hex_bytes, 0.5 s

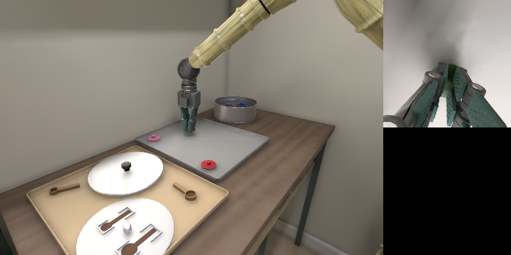R -14 357 853, -1 100 -1, 89 0 -45, 11. Base. Camera 408, -1 40 92, 100 1 0

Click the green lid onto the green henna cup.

CEA9865EE7F6802801FFA800800800
